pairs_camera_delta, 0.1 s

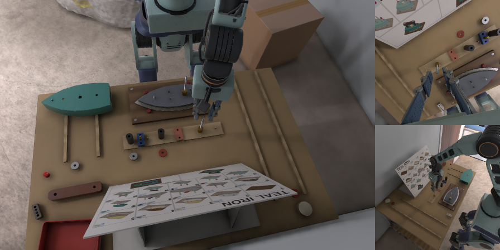R 51 -33 722, -7 45 89, -100 -9 -3, 31. Base. Camera 747, 7 -45 -89

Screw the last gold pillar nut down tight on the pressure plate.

position x=-2 y=+14 z=+29 rotation rx=-0.1 ry=+0.0 rz=+0.1 grip=+1 | base forward=+0 left=+0 turn_left=+0.0
